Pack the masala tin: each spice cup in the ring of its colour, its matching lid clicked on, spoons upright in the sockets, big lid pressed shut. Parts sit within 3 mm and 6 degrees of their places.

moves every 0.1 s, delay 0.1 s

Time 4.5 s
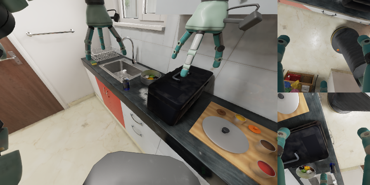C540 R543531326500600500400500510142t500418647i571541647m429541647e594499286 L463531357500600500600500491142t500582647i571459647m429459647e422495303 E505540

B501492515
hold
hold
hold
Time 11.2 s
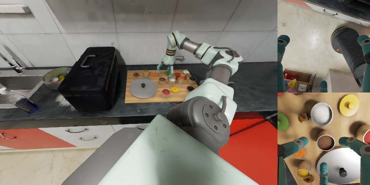C548 R551608398500600500440500420071t500456647i538522647m462522647e593554341 L374528278500600500567500574142t500582647i571459647m429459647e393493214 E452548

hold
hold
hold
hold
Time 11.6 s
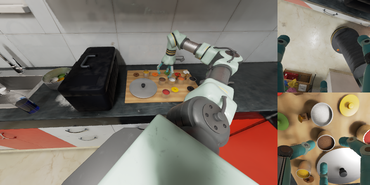C548 R551608398500600500440500420061t500471647i538522647m462522647e593554341 L374528278500600500567500574142t500582647i571459647m429459647e393493214 E452548

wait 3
R498507502
R496516505
R496529505
R498537503
R499536500
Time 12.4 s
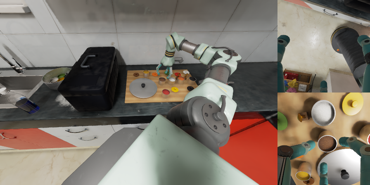C548 R550614399501600500440500420061t500471647i538522647m462522647e591554343 L374528278500600500567500574142t500582647i571459647m429459647e393493214 E452548

R500529499
R500517498500500501500
hold
hold
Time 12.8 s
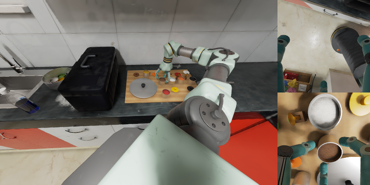C548 R549623400500600500440500420061t500471647i538522647m462522647e591554343 L374528278500600500567500574142t500582647i571459647m429459647e393493214 E452548

hold
hold
Rt500509500i493496500m507496500
hold
hold
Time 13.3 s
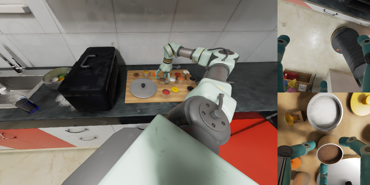C548 R549623400500600500440500420054t500476647i535520647m465520647e591555343 L374528278500600500567500574142t500582647i571459647m429459647e393493214 E452548

Ri496498500m504498500
Rt500502500i493497499m507497499
Rt500503499i491497498m509497498
Rt500504499i489496497m511496497
Rt500505498i488496496m512496496
Rt500506498i487496496m513496496
hold
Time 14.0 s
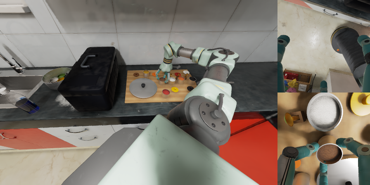C548 R549623400500600500440500420047t500481647i533518647m467518647e591555343 L374528278500600500567500574142t500582647i571459647m429459647e393493214 E452548

hold
R500484499
R500469499
R499450498
R496437496
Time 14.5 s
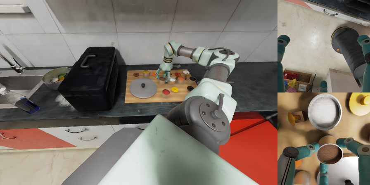C548 R549619400500600500440500420046t500481647i533518647m467519647e591554342 L374528278500600500567500574142t500582647i571459647m429459647e393493214 E452548

R485436487500499500500
R471442477
R457453468500498500500
R449462462500498500500
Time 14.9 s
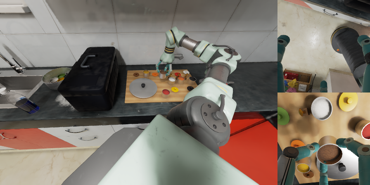C548 R544600396500600500441500420046t500481647i533519647m467519647e590552344 L374528278500600500567500574142t500582647i571459647m429459647e393493214 E452548

R444468458500497500500
R443471457
R443472456500497500500
R443472456e468480519
